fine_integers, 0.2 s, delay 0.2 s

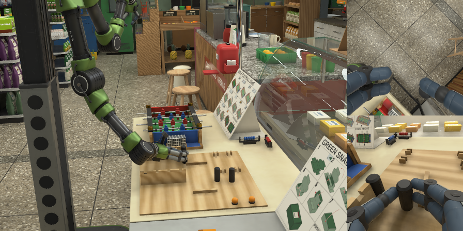R 486 -215 847, 88 32 -35, 34 -94 0, 17, tips 0 -18 145, 12 16 146, -12 16 147. L 266 706 1303, -22 26 -94, 76 65 0, 36, tips 0 27 129, 12 -26 130, -12 -26 131. Base. Camera 340 -1879 1559, 6 95 -31, 100 -8 -4
48591,-21508,84714,-23891,-4218,-16670,1675,0,-1753,14526,1152,1639,14644,-1151,1625,14665,26607,70579,130306,-11792,-25633,-2104,3615,0,2741,12916,1151,-2585,13039,-1151,-2584,13072,0,0,0

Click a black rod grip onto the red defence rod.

48556,-21529,84722,-23890,-4217,-16673,104,0,-377,13995,1151,641,14307,-1152,523,14264,26595,70599,130309,-11793,-25636,-2107,3579,0,2745,12910,1152,-2593,13030,-1151,-2581,13003,1,3,1
